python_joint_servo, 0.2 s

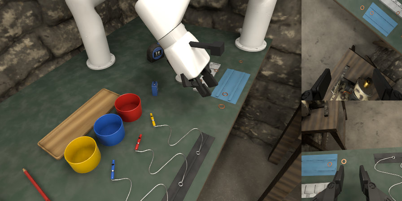R joints 59 11 -7 132 131 4 -127, 407 28 99, 37 52 -77, 76 -64 -6, 36. L joints -30 -19 24 135 19 61 -107, 453 324 229, 6 -15 -99, -100 2 -7, 89. Camera 834 -130 470, -72 0 -69, 8 99 -9
right.servo_j([1.027, 0.185, -0.129, 2.306, 2.289, 0.067, -2.212])
right.gripper.move(0.036)
left.servo_j([-0.516, -0.324, 0.414, 2.352, 0.328, 1.066, -1.875])
left.gripper.move(0.089)

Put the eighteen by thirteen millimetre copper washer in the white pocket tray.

right.servo_j([1.241, 0.275, -0.291, 2.250, 2.691, 0.144, -2.579])
